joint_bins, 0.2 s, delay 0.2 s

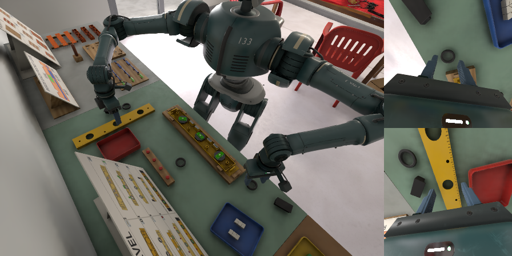R joints 78 56 -85 98 -97 86 -123, 472 -288 57, 0 1 -100, 26 96 1, 63. L joints 106 72 -122 122 -95 73 -85, 363 314 45, 0 0 -100, 71 -70 0, 49. Torso joints 367. Base. Camera 763 296 707, -53 -35 -77, -60 80 5

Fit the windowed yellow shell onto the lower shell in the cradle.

128 128 128 128 128 128 128 145 128 128 128 128 128 128 128 113 128 128 128 128
